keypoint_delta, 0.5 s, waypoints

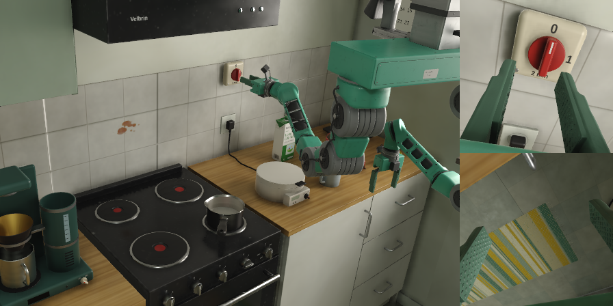R 674 935 1749, 0 100 0, 90 0 43, 104. L 105 603 2015, -65 0 76, 76 0 65, 41. Base. Camera 1910, 3 43 90, 100 -6 0

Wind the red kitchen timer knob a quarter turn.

R500500500 L467505564491500492511500509
